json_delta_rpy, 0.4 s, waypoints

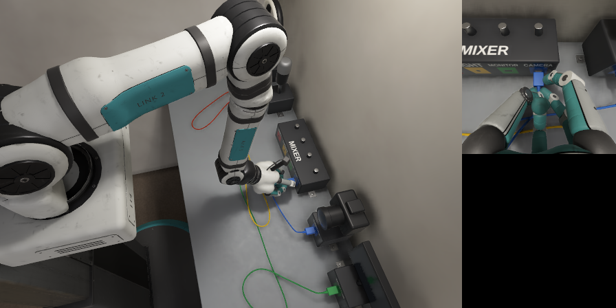R 552 88 49, 72 -1 -69, -56 -59 -58, 16, tips 0 17 124, 23 -8 147, 3 9 147, 13 -17 91, -10 -1 147. Base. Camera 291 -268 936, 11 49 -87, 97 -23 0

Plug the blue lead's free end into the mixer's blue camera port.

{"arm": {"position": {"x": 14.0, "y": -0.1, "z": 3.6}, "rotation": {"roll": 0.3, "pitch": -0.6, "yaw": 0.0}, "thumb": {"thumb_x": 0.0, "thumb_y": 2.2, "thumb_z": -2.5}, "index": {"index_x": -0.2, "index_y": -0.1, "index_z": 0.0}, "middle": {"middle_x": 0.9, "middle_y": -15.9, "middle_z": -7.3}, "ring": {"ring_x": -0.5, "ring_y": 0.0, "ring_z": 1.8}, "little": {"little_x": 19.1, "little_y": -4.8, "little_z": -8.7}}, "base": {"forward": 0.1, "left": 0.0, "turn_left": 0.0}}
